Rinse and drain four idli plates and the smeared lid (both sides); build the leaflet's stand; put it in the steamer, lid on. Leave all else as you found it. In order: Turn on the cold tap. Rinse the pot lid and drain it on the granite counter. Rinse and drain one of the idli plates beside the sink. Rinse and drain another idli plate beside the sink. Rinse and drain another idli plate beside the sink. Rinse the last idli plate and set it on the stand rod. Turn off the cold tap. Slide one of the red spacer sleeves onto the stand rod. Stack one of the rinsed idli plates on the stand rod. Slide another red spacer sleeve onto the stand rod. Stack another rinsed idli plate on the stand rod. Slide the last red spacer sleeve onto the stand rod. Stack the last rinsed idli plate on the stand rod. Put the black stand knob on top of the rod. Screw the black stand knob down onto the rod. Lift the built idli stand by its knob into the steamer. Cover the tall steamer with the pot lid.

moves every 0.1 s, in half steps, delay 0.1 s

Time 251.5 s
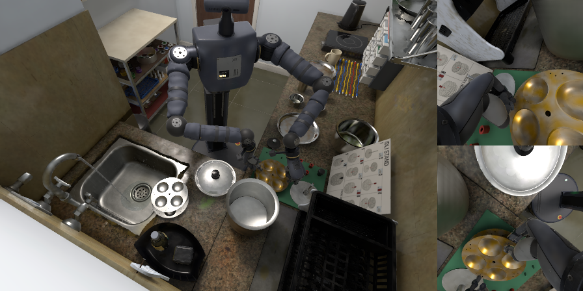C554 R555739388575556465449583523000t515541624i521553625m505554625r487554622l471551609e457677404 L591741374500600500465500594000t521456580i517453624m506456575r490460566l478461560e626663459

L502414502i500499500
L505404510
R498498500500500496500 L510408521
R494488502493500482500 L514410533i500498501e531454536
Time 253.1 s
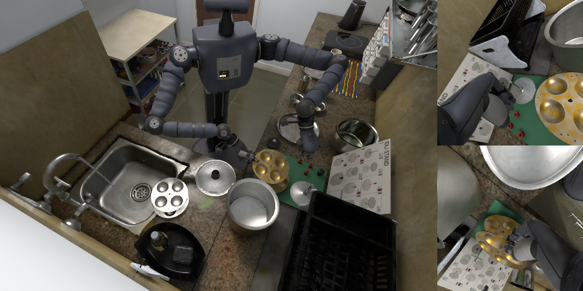C554 R549724391590504458496600502000t516542624i521554626m504552623r488549621l472549609e431687414 L596703385500600500465500594000t521456580i518453624m506456575r490460566l478461560e637644472

hold
L498498500
Rt504542473m500493497r500498499 L498498500
hold
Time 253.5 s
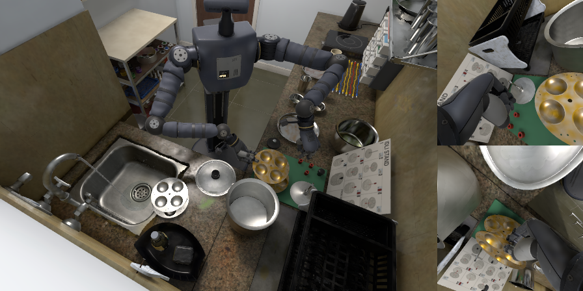C554 R549724391591503458497600502000t516542624i521554626m504552624r488549621l472549609e430687414 L596703385500600500465500594000t521456580i518453624m506456575r490460566l478461560e637644472

hold
R498500500
hold
hold
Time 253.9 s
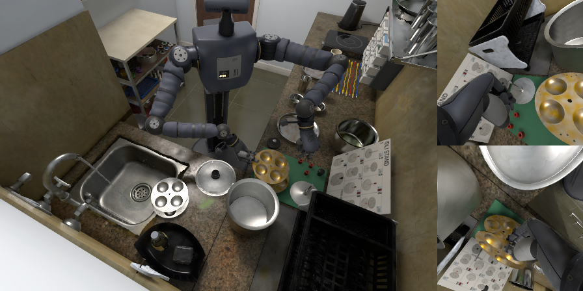C554 R549724391590504458497600502000t516542624i521554626m503552624r488550621l472549609e430687414 L596703385500600500465500594000t521456580i518453624m506456575r490460566l478461560e637644472

hold
hold
hold
hold
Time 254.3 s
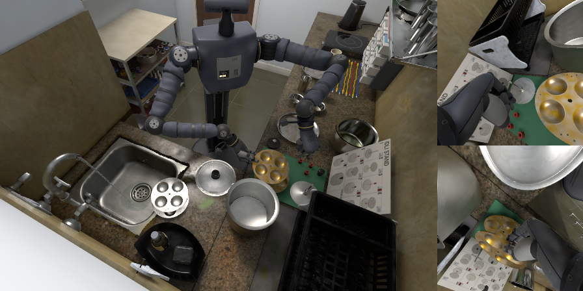C554 R549724391590504458497600502000t516542624i521554626m503552624r488550621l472549609e430687414 L596703385500600500465500594000t521456580i518453624m506456575r490460566l478461560e637644472

Rt503542474r500498499
hold
hold
hold
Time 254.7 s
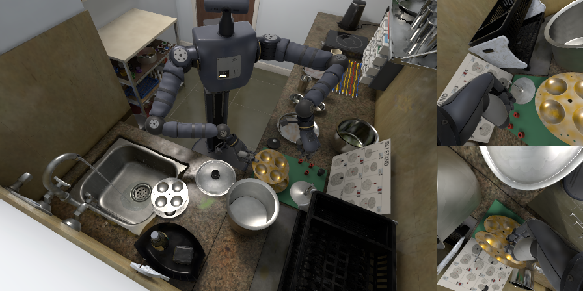C554 R549724391590504458497600502000t516542624i521553626m503552624r488550621l472549609e430687414 L596703385500600500465500594000t521456580i518453624m506456575r490460566l478461560e637644472

hold
hold
hold
hold
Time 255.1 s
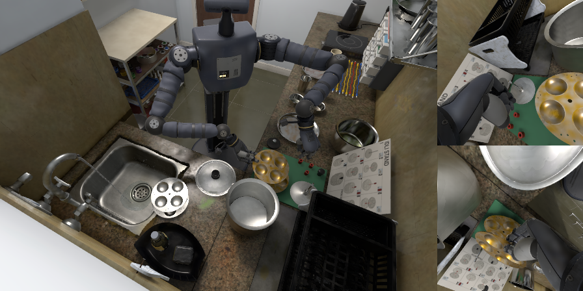C554 R549724391591504458497600502000t516542624i521553626m503552624r488550621l472549609e430687414 L596703385500600500465500594000t521456580i518453624m506456575r490460566l478461560e637644472

hold
hold
hold
hold
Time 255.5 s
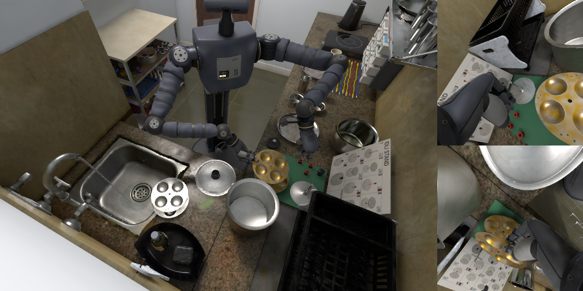C554 R549724391591504458497600502000t516542624i521553626m503552624r488550621l472549609e430687414 L596703385500600500465500594000t521456580i518453624m506456575r490460566l478461560e637644472

hold
hold
hold
hold
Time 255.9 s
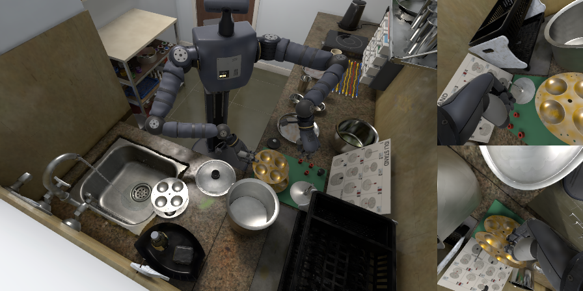C554 R549724391591504458497600502000t516542624i521553626m503552624r488550621l472549609e430687414 L596703385500600500465500594000t521456580i518453624m506456575r490460566l478461560e637644472

hold
hold
Rt502542473m502494497r500498500
hold
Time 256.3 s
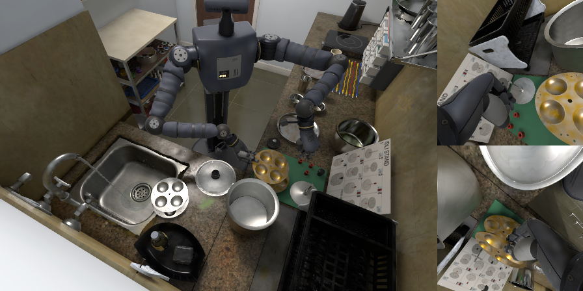C554 R549724391591504458497600502000t516542624i521553626m503552624r487550621l472549609e430687414 L596703385500600500465500594000t521456580i518453624m506456575r490460566l478461560e637644472

hold
Rr501496498
hold
hold
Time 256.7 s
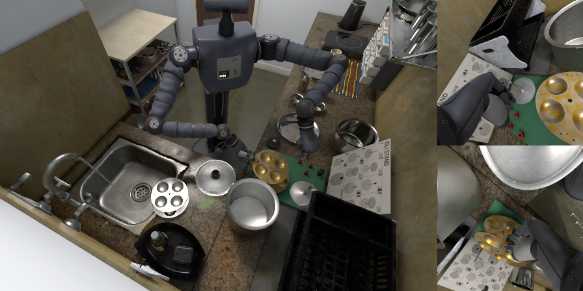C554 R549724391591504458497600502000t515542624i521553625m505552624r487550621l472549609e430687414 L596703385500600500465500594000t521456580i518453624m506456575r490460566l478461560e637644472

hold
hold
hold
hold
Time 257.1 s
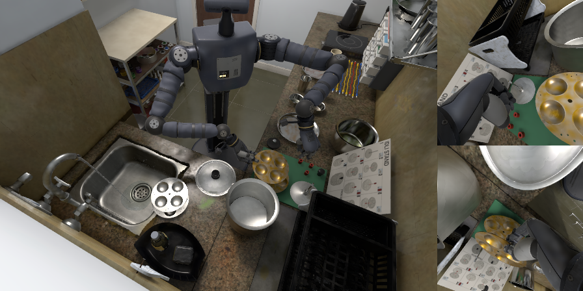C554 R549724391591504458497600502000t515542624i521553625m505552624r487550621l472549609e430687414 L596703385500600500465500594000t521456580i518453624m506456575r490460566l478461560e637644472

hold
hold
hold
R459508517496506496500
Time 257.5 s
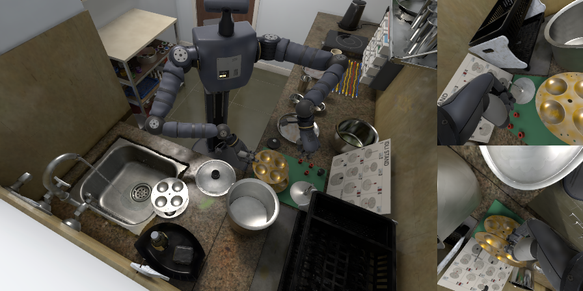C554 R549724391591504458497600502000t515542624i521553625m505552624r487550621l472549609e430687414 L596703385500600500465500594000t521456580i518453624m506456575r490460566l478461560e637644472

R416516534491514493500i497474486m500494498
R393518542491518491500
R393514540491518489500
R394516534493520488500
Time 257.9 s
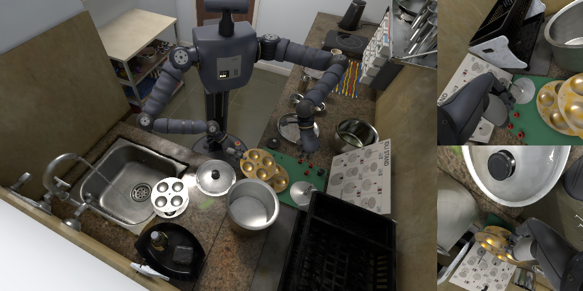C554 R529728398585496448503600496000t515542624i522553625m505553625r487551621l472549609e412692428 L596703385500600500465500594000t521456580i518453624m506456575r490460566l478461560e637644472

R396514526495520488500
R395512516495520486500
R394510508497522486500
R394504500501522484500
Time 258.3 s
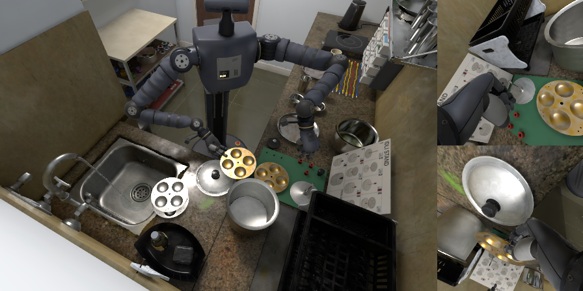C554 R506730401575487435511599493000t515542624i522553625m505553625r487551621l472549609e395688445 L596703385500600500465500594000t521456580i518453624m506456575r490460566l478461560e637644472

R393500492503524484500
R395498483507526483500
R396494477509528481500
R398490473511530481500
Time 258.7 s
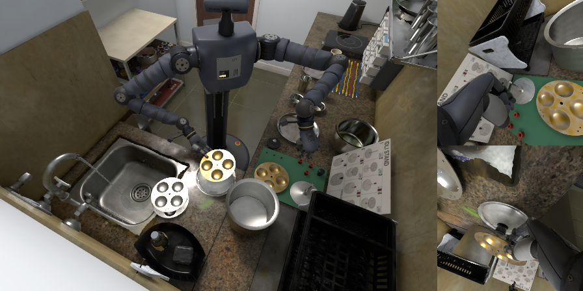C554 R482729398560483422521598495000t515542624i522553625m505553625r487551621l472549609e384676456 L596703385500600500465500594000t521456580i518453624m506456575r490460566l478461560e637644472

R400488473515530483500
R400484473517530483500
R402484475519530485500
R406484479521530486500
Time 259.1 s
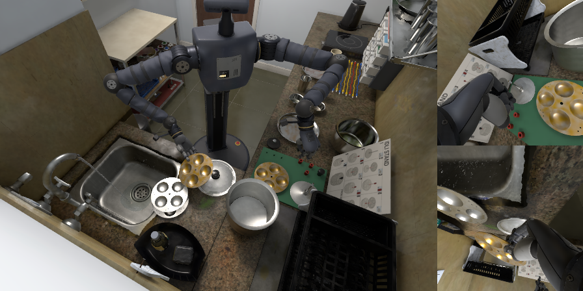C554 R460727392540487409532595501000t515542624i522553625m505553625r487551621l472549609e378658457 L596703385500600500465500594000t521456580i518453624m506456575r490460566l478461560e637644472

R408486480523530488500
R411486482523530488500
R411490486525528488500
R415494492527526490500
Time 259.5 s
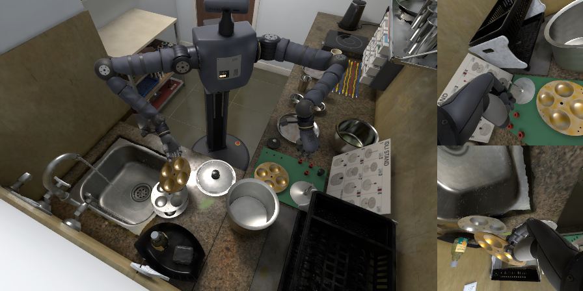C554 R440725388520502402541591510000t515542624i522553625m505553625r487551621l472549609e378639456 L596703385500600500465500594000t521456580i518453624m506456575r490460566l478461560e637644472

R417496494528524492500
R422500498529524492500
R426504499531522490500
R430512503531520490500
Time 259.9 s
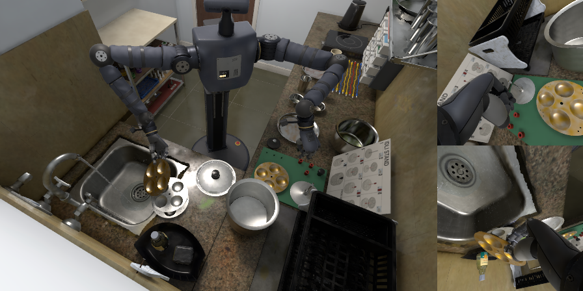C554 R422726387504523403549584522000t515542624i522553625m505553625r487551621l472549609e381625457 L596703385500600500465500594000t521456580i518453624m506456575r490460566l478461560e637644472

R434518503531518490500
R438524504533516490500
R442526506533516488500
R446532508531516488500
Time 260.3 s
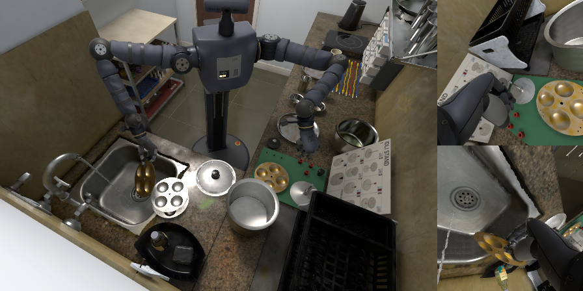C554 R409731389495546411559573535000t515542624i522553625m505553625r487551622l472549609e379625463 L596703385500600500465500594000t521456580i518453624m506456575r490460566l478461560e637644472

R452536507531516486500
R456540507531516484500
R460542507531514484500
R462544507529514484500
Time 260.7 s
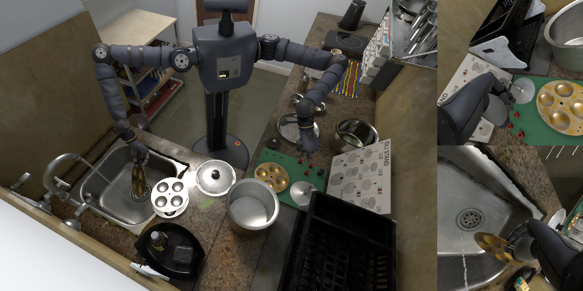C554 R399741391492566425571556542000t515542624i522553625m505553625r487551622l472549609e377634464 L596703385500600500465500594000t521456580i518453624m506456575r490460566l478461560e637644472

R460544503525514484500
R457540489517510489500
R456534475510506495500
R455530465
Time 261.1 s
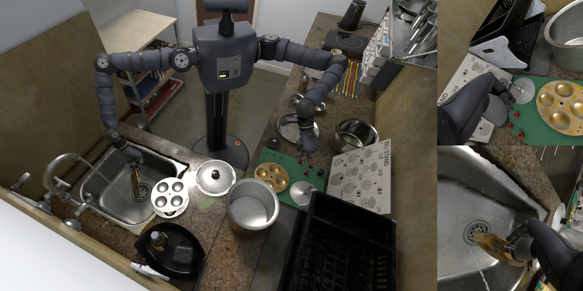C554 R390750389493576436579544544000t515542624i522553625m505553625r487551622l472549609e377643460 L596703385500600500465500594000t521456580i518453624m506456575r490460566l478461560e637644472

R453526461t503541474r501495497l501499500
R453526459
R455524463
R472516478
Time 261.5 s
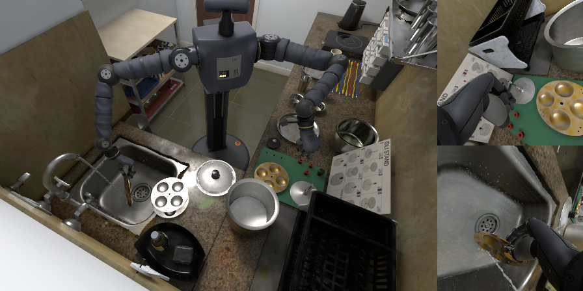C554 R380756381493577436579543544000t516542624i522553625m505553625r487551621l473549609e379653454 L596703385500600500465500594000t521456580i518453624m506456575r490460566l478461560e637644472

hold
R500498500
hold
hold
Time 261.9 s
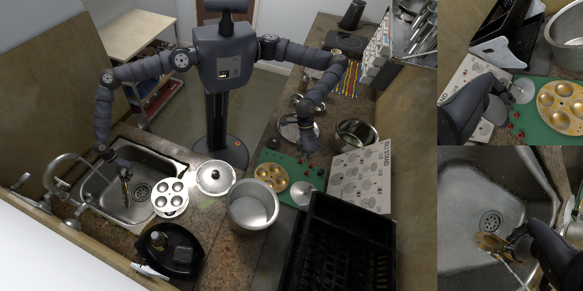C554 R379756380493577436579544544000t516542624i522553625m505553625r487551621l473549609e379655453 L596703385500600500465500594000t521456580i518453624m506456575r490460566l478461560e637644472

R502498496
R503500492
R505500492
R505498492
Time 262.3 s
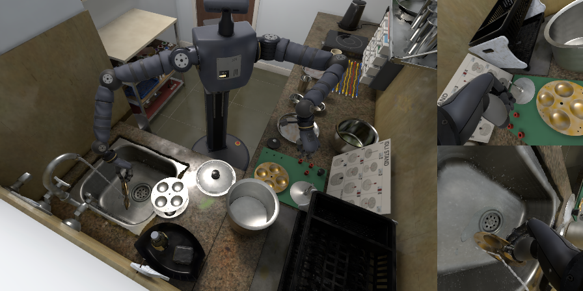C554 R379757378493577436579544544000t516542624i522553625m505553625r487551621l473549609e380655453 L596703385500600500465500594000t521456580i518453624m506456575r490460566l478461560e637644472

R503498492
R504498494
R504498494
R505498492
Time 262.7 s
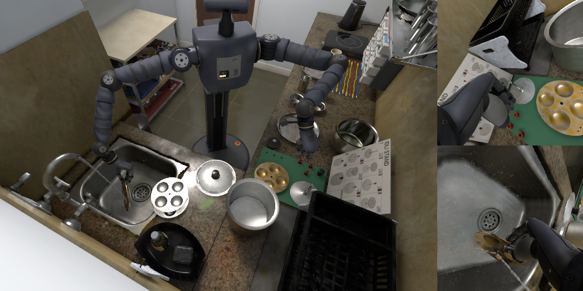C554 R380756377493577436579544544000t516542624i522553625m505553625r487551621l473549609e380656452 L596703385500600500465500594000t521456580i518453624m506456575r490460566l478461560e637644472

R505500492500502498500
R506500494500506494500
R504498496497514488500
R504498498497520482500
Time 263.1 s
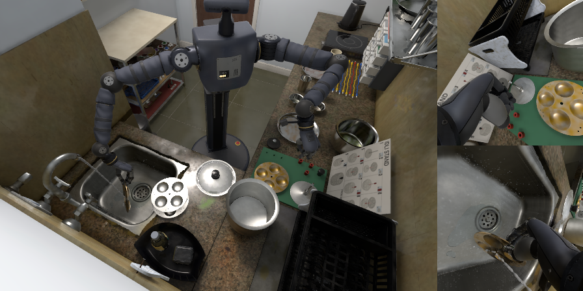C554 R381756375493577436583540539000t516542624i522553625m505553625r487551621l473549609e380657451 L596703385500600500465500594000t521456580i518453624m506456575r490460566l478461560e637644472

R504496500496526478500r501496498
R506496500496528476500
R504496500496530476500
R504498500496530474500
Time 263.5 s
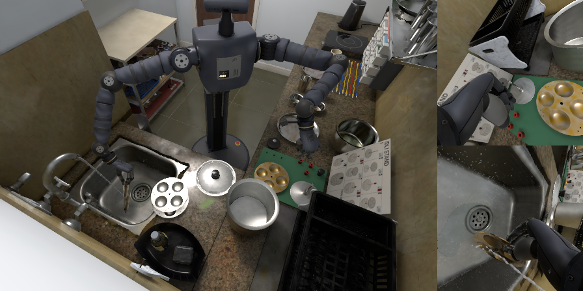C554 R382756375493576436594526521000t516542624i522553625m505553625r488551621l473549609e380657453 L596703385500600500465500594000t521456580i518453624m506456575r490460566l478461560e637644472

R504498500498530474500
R506498500498530476500
R506498500496530476500
R506498500496530474500
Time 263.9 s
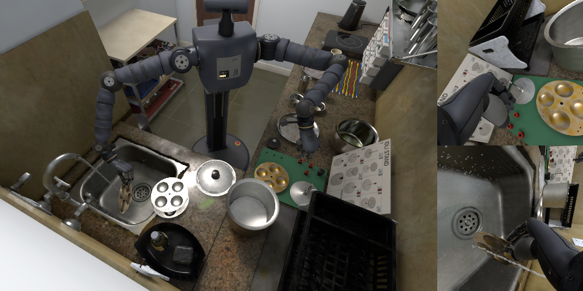C554 R383756375493577436600508498000t516542624i522553625m505553625r488551621l473549609e380658454 L596703385500600500465500594000t521456580i518453624m506456575r490460566l478461560e637644472

R506496500496530474500
R506496500496530474500
R504498500496530476500
R506498498496530476500
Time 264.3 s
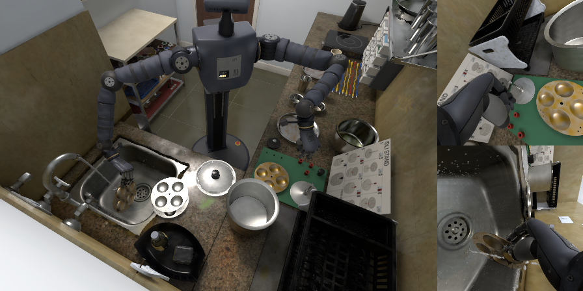C554 R384755374493577436596489476000t516542624i522553625m505553625r488551621l473549609e379658455 L596703385500600500465500594000t521456580i518453624m506456575r490460566l478461560e637644472

R506498498496530474500
R506496500496530474500t506544472i497475487m500489494
R504498502496526478500
R504498502497522482500
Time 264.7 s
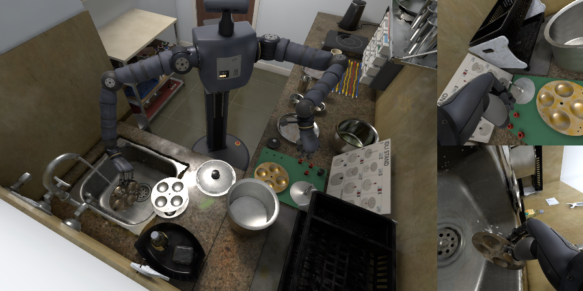C554 R385755374493577436586472457000t516543624i521554626m505552625r488550621l473549609e379659455 L596703385500600500465500594000t521456580i518453624m506456575r490460566l478461560e637644472

R506498502497516488500
R506498504499510492500t505542473i498472486l500499500
R504498506
R505498508
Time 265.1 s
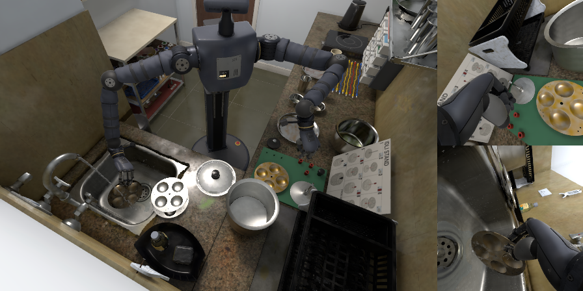C554 R386755375493577436580466450000t517543624i521555626m505552625r488550621l473548609e379658456 L596703385500600500465500594000t521456580i518453624m506456575r490460566l478461560e637644472

R505498508
R505498508
R504498506
R504500506
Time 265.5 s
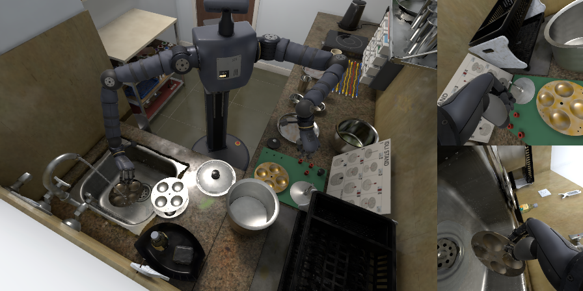C554 R387755376493577436580466450000t517543624i521555626m505552625r488550620l473548609e379657456 L596703385500600500465500594000t521456580i518453624m506456575r490460566l478461560e637644472

R507500508
R507498508
hold
hold
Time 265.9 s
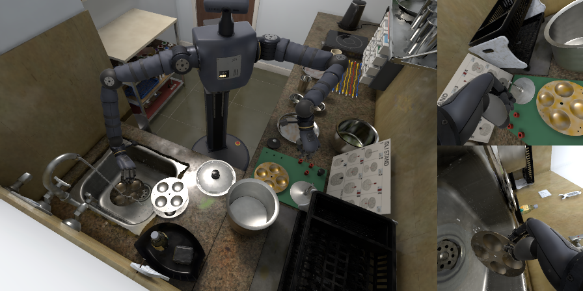C554 R388755378493577436580466450000t517543624i521555626m505552625r488550620l473548609e378656456 L596703385500600500465500594000t521456580i518453624m506456575r490460566l478461560e637644472

R500500500
hold
hold
hold
